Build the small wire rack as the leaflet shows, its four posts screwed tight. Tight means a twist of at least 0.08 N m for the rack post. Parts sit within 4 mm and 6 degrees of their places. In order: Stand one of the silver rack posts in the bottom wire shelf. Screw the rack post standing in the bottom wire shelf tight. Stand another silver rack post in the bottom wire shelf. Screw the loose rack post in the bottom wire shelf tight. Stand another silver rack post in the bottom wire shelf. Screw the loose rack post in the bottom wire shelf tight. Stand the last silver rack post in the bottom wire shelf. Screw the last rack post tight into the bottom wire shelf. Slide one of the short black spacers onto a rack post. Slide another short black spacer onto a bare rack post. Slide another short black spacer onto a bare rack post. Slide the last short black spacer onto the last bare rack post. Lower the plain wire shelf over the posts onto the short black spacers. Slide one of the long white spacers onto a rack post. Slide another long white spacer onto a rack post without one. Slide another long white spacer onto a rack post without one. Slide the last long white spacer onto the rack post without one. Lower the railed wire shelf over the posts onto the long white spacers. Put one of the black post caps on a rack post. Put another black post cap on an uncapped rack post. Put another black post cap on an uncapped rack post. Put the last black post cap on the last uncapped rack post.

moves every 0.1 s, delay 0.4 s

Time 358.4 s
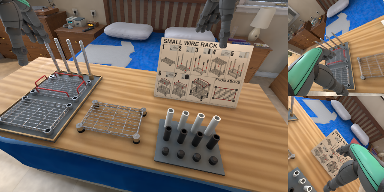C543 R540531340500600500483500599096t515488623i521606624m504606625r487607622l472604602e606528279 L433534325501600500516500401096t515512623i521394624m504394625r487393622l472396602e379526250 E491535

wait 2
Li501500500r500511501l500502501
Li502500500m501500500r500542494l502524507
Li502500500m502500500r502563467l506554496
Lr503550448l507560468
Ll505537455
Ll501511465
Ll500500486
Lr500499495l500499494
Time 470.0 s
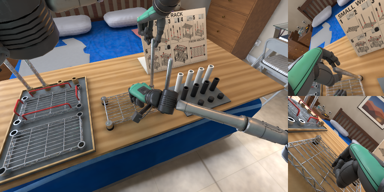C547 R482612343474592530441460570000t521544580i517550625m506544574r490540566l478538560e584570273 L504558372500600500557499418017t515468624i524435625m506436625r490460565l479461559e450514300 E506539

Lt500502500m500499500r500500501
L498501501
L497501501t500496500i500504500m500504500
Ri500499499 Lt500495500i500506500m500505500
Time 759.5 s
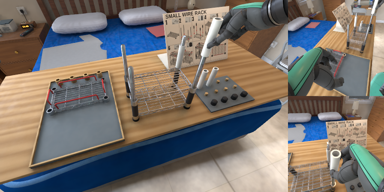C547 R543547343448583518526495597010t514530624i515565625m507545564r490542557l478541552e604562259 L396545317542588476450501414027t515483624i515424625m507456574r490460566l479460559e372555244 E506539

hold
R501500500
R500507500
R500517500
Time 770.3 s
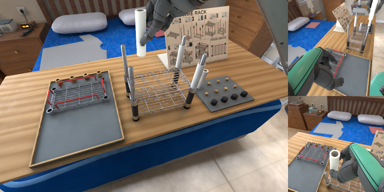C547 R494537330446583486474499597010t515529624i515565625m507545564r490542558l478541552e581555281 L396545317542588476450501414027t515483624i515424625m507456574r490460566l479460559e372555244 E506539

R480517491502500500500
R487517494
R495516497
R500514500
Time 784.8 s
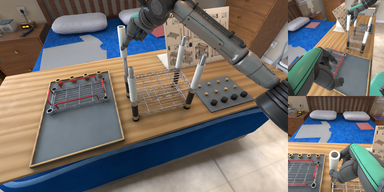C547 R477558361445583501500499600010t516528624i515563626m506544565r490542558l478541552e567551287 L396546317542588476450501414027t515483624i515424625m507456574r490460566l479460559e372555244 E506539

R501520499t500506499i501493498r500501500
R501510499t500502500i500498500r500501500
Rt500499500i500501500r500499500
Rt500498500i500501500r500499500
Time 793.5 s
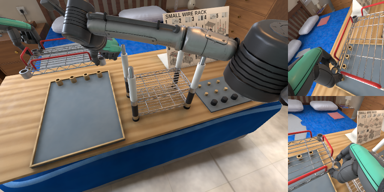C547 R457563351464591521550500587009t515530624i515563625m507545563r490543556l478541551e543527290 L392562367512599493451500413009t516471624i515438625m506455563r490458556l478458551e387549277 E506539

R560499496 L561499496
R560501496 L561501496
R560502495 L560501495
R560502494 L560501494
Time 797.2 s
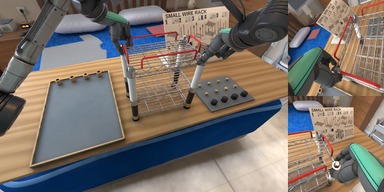C547 R542562343463590523551499586010t516529624i515563625m507545563r490543556l478541551e613532256 L478560361511599494448501414010t515471624i515437625m506455563r489457556l478458551e411558291 E506539

Rt500495500i500506500m500500502r500499501l500499501 Lt500506500i500494500m500500502r500501501l500501501
Rt500490500i500511500m500501504r500499502l501498503 Lt500509500i500488499m500499504r500500503
Rt500493500i500508500m500500506r500498506l500498505 Lt500506500i500491500m500500506r500501504l501502505
Rm500500506r500499504 Lt500503500m500500506r501504504l501501503
Rm499499505l500500502 Lm500501505r500502505l501501506
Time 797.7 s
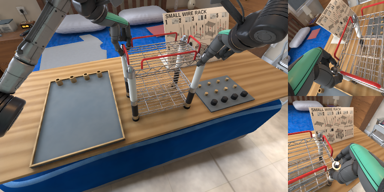C547 R542562343463590523551499586014t515526624i515566626m507545563r490543556l478541551e613533256 L478560361511599494448501414014t515474624i515434625m506455563r489457556l478458551e411559291 E506539

Rm499499504r500500502l501501503 Lm500501504r500500503
Rm500499503 Lm500501504r500499503l500501504
Rr500500502l500500502 Lr500500502
Rr500500502l500500502
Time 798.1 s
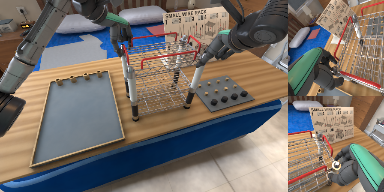C547 R542562343463590523551499586026t515519624i515575626m507545570r490541561l478539556e613533256 L478560361511599494448501414026t515481624i515424625m506455570r490460561l478460555e411559291 E506539

Rm500500501r500500502 Lr500501501
Rr500500502l501500501
R500498500r500500502 L500498500t500501500r500500501
R503491498l500499500 L499489500
R506482496 L496478500
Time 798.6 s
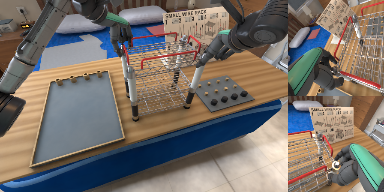C547 R542562343463590523551499586026t515518624i515575626m506544574r490541564l478540559e613533256 L478560361511599494448501414026t515482624i515424625m506456574r490460565l478461559e411559291 E506539

R513471494 L489468497
R519468493500501500500 L480465492
R528486496e510495481 L466475483
R534511500499502500500e511502478 L454488475
R531534502499503500500e510510479 L448498471
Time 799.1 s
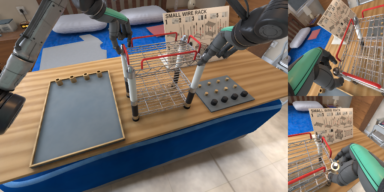C547 R543559342463590523551499586026t515518624i515575626m506544574r490541566l478539559e613532255 L478556361511599494448501415027t515482624i515424625m506456574r490460566l478461559e411557292 E506539

R524545502500503499500e508512482 L447499471
R520550501500503499500 L447499471499500501500
R520551501 L447499470
R520551501499502500500 L447500470
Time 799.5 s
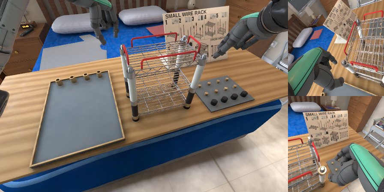C547 R554554341464590523553499585026t515518624i515575626m506544574r490541566l478539559e617530249 L465546355511599495448502414027t515482624i515424625m506456574r490460566l478461560e404554289 E506539

R520550501499503499500 L447500471
R520550501500503499500 L447500471
R519550501500503499500 L448499470
R518546501 L448498470
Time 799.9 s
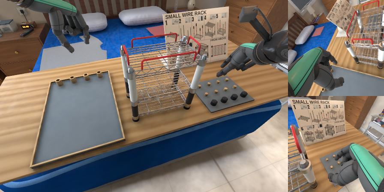C547 R563573342465591524556500583026t515518624i515575626m506544574r490541566l478539559e620536242 L444546344511599495449502414027t515482624i515424625m506456574r490460566l478461560e388556276 E506539

R516540501500502500500 L448498471
R512531501500502500500e499504501 L450499473e497514479
R508521501 L455500476e496507479
R504509501500501499500 L465500481e494499480
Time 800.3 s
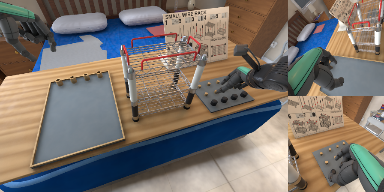C547 R571594342467591524559500581026t515518624i515575626m506544574r490541566l478539559e620541240 L422546332512599495449502414027t515482624i515424625m506456574r490460566l478461560e376554257 E506539

L475499486499501501500e495496485
R500500499 L487500492e497496492
hold
L500500500
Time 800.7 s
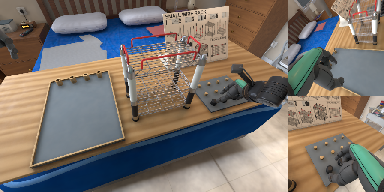C547 R576607343467591525561500580026t515518624i515575626m506544574r490541566l478539559e620543240 L402545321512599495449502414027t515482624i515424625m506456574r490460566l478461560e374558247 E506539

hold
R500500500i500499500
R498505502t500505499i500494499m500500499r500500499l501500499
R497512503t500502500i500498500m499500500r500499500l501500500
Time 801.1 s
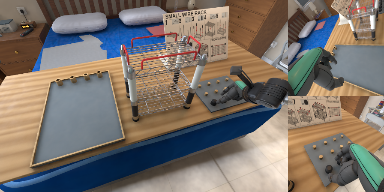C547 R576608343468591525561500579026t515518624i515575626m506544574r490541566l478539559e620543240 L396545317511599495448501415027t515482624i515424625m506456574r490460566l478461560e372557243 E506539

R496518504t500504500i500496500m500500499r500500499
R495520504t500499500i500501500m500500501r500500501
R496517504t500499500 L500500500
R497514502
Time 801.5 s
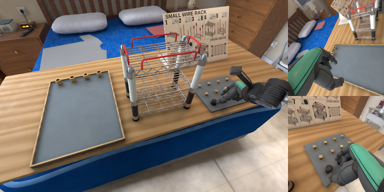C547 R576608343468591525561500579024t515519624i515574625m506544574r490541566l478539559e620543240 L396545317511599494448501415027t515482624i515424625m506456574r490460566l478461560e372557243 E506539

R499507501500500500500
hold
hold
Rt500502500i500498500
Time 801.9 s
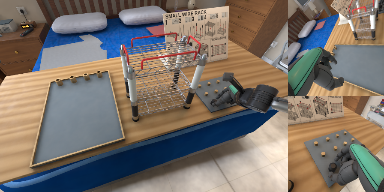C547 R574616345468591525561500579022t515521624i515572625m506543574r490540566l479539559e618546243 L396545317511599494448501415027t515482624i515424625m506456574r490460566l478461560e372557243 E506539

Rt500504500i500496500
hold
Rt500504500i500496500
Rt499503500i499496500
Rt499503500i499496500
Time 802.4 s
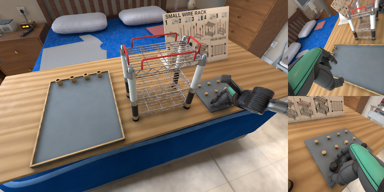C547 R574618345468591525561500579022t515521624i515572625m506544575r490540566l479539559e618547244 L396545317511599494448501415027t515482624i515424625m506456574r490460566l478461560e372557243 E506539

Rt499504500i500495500
Ri500495500
Rt500504500i501495500
Rt500502499i501497499m500500499r500500499
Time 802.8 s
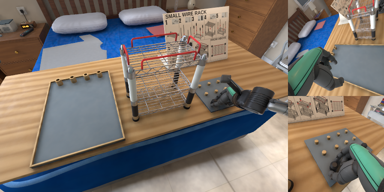C547 R574618345468591525561500579016t516525624i515568625m506544575r490540566l479539559e618547244 L396545317511599494448501415027t515482624i515424625m506456574r490460566l478461560e372557243 E506539

Rt500507498i501494498m500500497r500500497l500501498
Rl500500497
Rt500505499i500497499m500500497r500500497
Rm500500497r500500497l500500498
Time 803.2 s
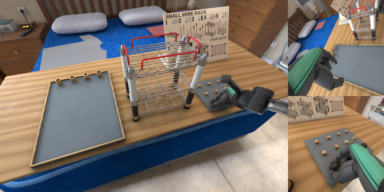C547 R574618345468591525561500579012t516527625i515564626m506544575r490540566l479539559e618547244 L396545317511599494448501415027t515482624i515424625m506456574r490460566l478461560e372557243 E506539

Rm500500497
Rr500501498l500501499
hold
R500498500
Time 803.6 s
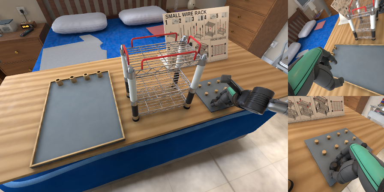C547 R574618345468591525561500579011t516527624i515563625m506544571r490540563l479539557e618547244 L396545317511599494448501415027t515482624i515424625m506456574r490460566l478461560e372557243 E506539

R500489500
R499478501
R496464507
R492455514
R486449521e495487516
R484449525e492487522
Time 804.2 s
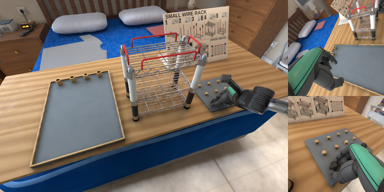C547 R574616345468591525561500579011t516527624i515563625m506544569r490541561l478540555e618547244 L396545317511599494448501415027t515482624i515424625m506456574r490460566l478461560e372557243 E506539

R483448527e490487524
R483449526e488488525
R483447526e485486527
R483448526e483485527
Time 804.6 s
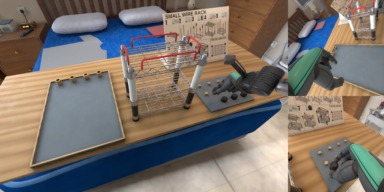C547 R571600350468591525561500579011t516527624i515563625m506544569r490541561l478540555e617543247 L396545317511599494448501415027t515482624i515424625m506456574r490460566l478461560e372557243 E506539

R483448526e481484527
R482449525e478482528
R477451523e475482528
R469454519e473481526
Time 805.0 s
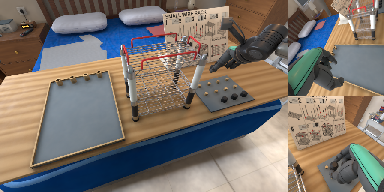C547 R564579361468591525561500579011t516527624i515563625m506544569r490541561l478540555e612538257 L396545317511599494448501415027t515482624i515424625m506456574r490460566l478461560e372557243 E506539

R462463511501500500500e474482522
R459473503
R465484499
R474491497
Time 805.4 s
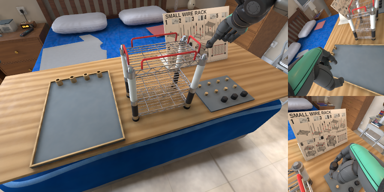C547 R557559371468592524561500580011t516527624i515563625m506544569r490541561l478540555e603530268 L396545317511599494448501415027t515482624i515424625m506456574r490460566l478461560e372557243 E506539

R487497498
hold
hold
hold
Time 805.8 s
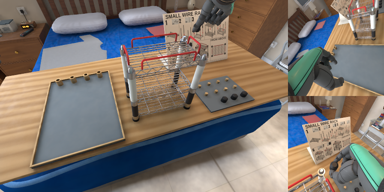C547 R541547374468591525561500580011t516527624i515563625m506544569r490541561l478540555e594525276 L396545317511599494448501415027t515482624i515424625m506456574r490460566l478461560e373557243 E506539

R495506503
R491513507
R490519508
R493519506
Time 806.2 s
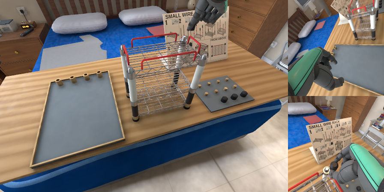C547 R538546373468591525561499579011t516527624i515563625m506544569r490541561l478540555e592524277 L396545317511599494448501415027t515482624i515424625m506456574r490460566l478461560e372557243 E506539

R496516503
R499513500
R500507499
hold
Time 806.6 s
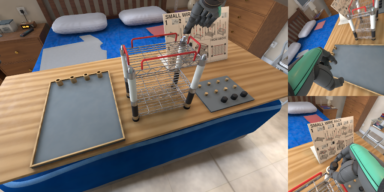C547 R535551375468591525561500580011t516527624i515563625m506544569r490541561l478540555e590526279 L396545317511599494448501415027t515482624i515424625m506456574r490460566l478461560e373557243 E506539

hold
R500502500
R500504501t500503500
R500504500t500501500i500499500
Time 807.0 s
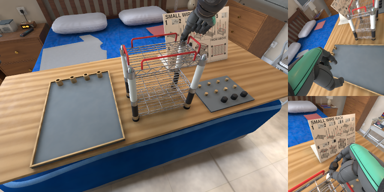C547 R534556376468591525561499579011t516527624i515564625m506544569r490541561l478540555e590529280 L396545317511599494448501415027t515482624i515424625m506456574r490460566l478461560e372557243 E506539

Rt500499500i500501500
Ri500502500
R500501500499500500500t500498500i500502500
Rt500497500i500503500
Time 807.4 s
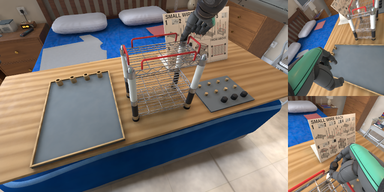C547 R534557376468591525561500579011t516527624i515564625m506544569r490541561l478540555e590529280 L396545317511599494448501415027t515482624i515424625m506456574r490460566l478461560e372557243 E506539

Rt499495500i500504500
Rt499494500i500503500
Rt499494500
Rt498494500
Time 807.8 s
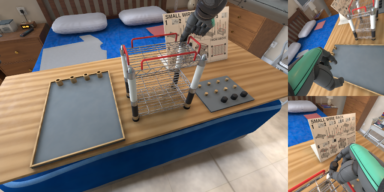C547 R534557376468591525561500579013t516527624i515566625m506544569r490541561l478540555e590529280 L396545317511599494448501415027t515482624i515424625m506456574r490460566l478461560e372557243 E506539

hold
Rt497495501
hold
Rt497495501
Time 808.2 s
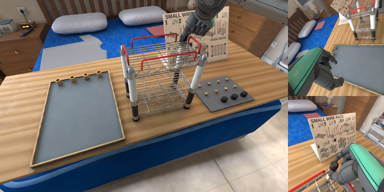C547 R534557376468591524561500579018t517524624i515569625m506544569r490541561l478540555e589529280 L396545317511599494448501415027t515482624i515424625m506456574r490460566l478461560e372557243 E506539

hold
R500498499t496492500i500504500m500500501r500500501l500500501
R502490498t496489500i500506500m500500502r500500502l500500502
R504480498t495488500m500500504r500499503l501499503e502489497
R510470507t500498500m500500504r500499503
R516467516t501504500r500500502l500500502
R524482517t502506500r500500502
R531501512m500500501l500500501
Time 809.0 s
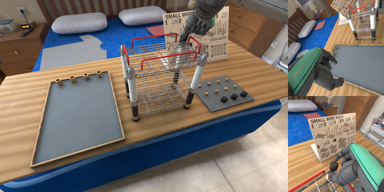C547 R534556376468592524561500579026t514517624i515573625m506544570r490541562l478540556e589529280 L396545317511599494448501415027t515482624i515424625m506456574r490460566l478461560e372557243 E506539

R535523498
R534535484
R531541476e536518473
R530541475e533516472
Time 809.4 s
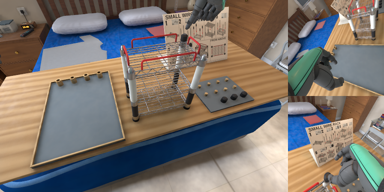C547 R540546381468592524560500580028t514516624i515575625m506544574r490541565l479539559e588524280 L396546317511599494448501415027t515482624i515424625m506456574r490460566l478461560e373557243 E506539

R529541476e530515470
R529542476500500500500e526516471
R530542476e524514469
R531543475e522513468
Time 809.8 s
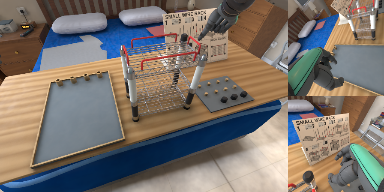C547 R553558376468591525561500580027t515518624i515575625m506544574r490540566l479539559e599531273 L396546317511599494448501415027t515482624i515424625m506456574r490460566l478461560e372557243 E506539

R531542476e519511469
R530542476e516509470
R530541476
R529541476
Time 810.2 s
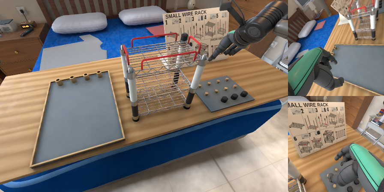C547 R565575366468591525561500579027t515518624i515575625m506544574r490540566l479539559e610536261 L396545317511599494448501415027t515482624i515424625m506456574r490460566l478461560e372557243 E506539

R527539477
R525534480
R519526485
R513518489
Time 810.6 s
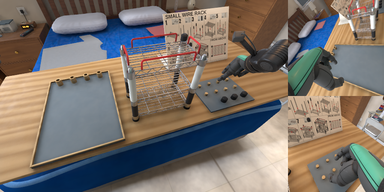C547 R578592357468591525561500579027t515518624i515575625m506544574r490540566l479539559e617541248 L396545317511599494448501415027t515482624i515424625m506456574r490460566l478461560e372557243 E506539

R507509494
hold
hold
hold
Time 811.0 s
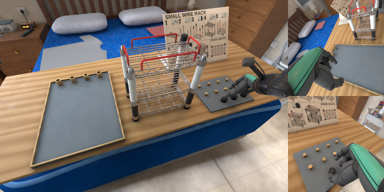C547 R588606349467591525561500579027t515518624i515575625m506544574r490540566l479539559e620543240 L396545317511599494448501415027t515482624i515424625m506456574r490460566l478461560e372557243 E506539

R499505502i499499500
R497511504t500505499i500494499m500500498r500500499l500500499
R496518505t500501500i500498500m499500500r500500501l501500500
R496520505t500502500i500498500m500500501r499500500
R497517503t501506500i501494499m500500498r500500498l500500498
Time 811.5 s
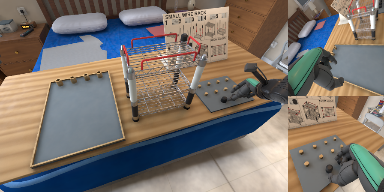C547 R589608347468591525561500579027t515518624i515575625m506544574r490540566l479539559e620543238 L396546317511599494448501415027t515482624i515424625m506456574r490460566l478461560e372557243 E506539

R497513502t500500501i500501500m500500501r500500501l499500500
Rm500500501r500500501l500500501
R499502500
Rt500499500
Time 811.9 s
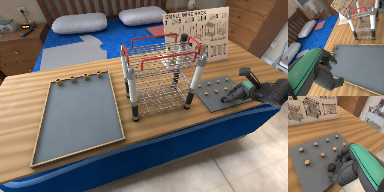C547 R588615349467591525561500579023t515520624i515573625m506543574r490540566l479539559e619546241 L396546317511599494448501415027t515482624i515424625m506456574r490460566l478461560e372557243 E506539

Rt500506500i499496500
hold
Rt500506500i500495500
Rt500505500i500495500
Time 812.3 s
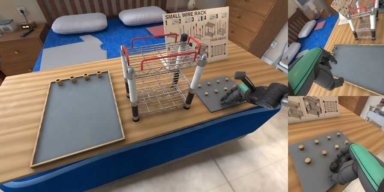C547 R587618350468591525561500579023t515521625i515573625m506543574r490540566l479539560e618547242 L396546317511599494448501415027t515482624i515424625m506456574r490460566l478461560e372557243 E506539

Rt500505500i500495500
Rt500505500i500495500
Rt499500500i500497500
Rt500504499i501496499m500500499r500500499l500500499
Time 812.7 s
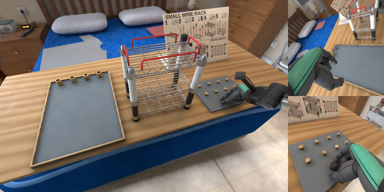C547 R587618349467591525561500579015t515527625i515569625m506543574r490540566l479539560e618547242 L396546317511599494448501415027t515482624i515424625m506456574r490460566l478461560e372557243 E506539

Rt500508498i501493498m500500497r500500497l500500497
Rt500508497
R500500500t500509497i501492498m500500497r500500497l501500497
Rt500507498i500493498m500500497r500500497l501501498
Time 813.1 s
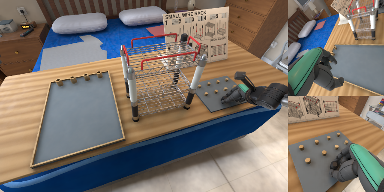C547 R587618349468591525561500579011t515529625i515566626m506543574r490540566l479539560e618547242 L396546317511599494448501415027t515482624i515424625m506456574r490460566l478461560e372557243 E506539

Rt500505499i500495499m500500497r500500497l501501498
Rm500500497r500501498l500501498
Rl500500499
R500495500
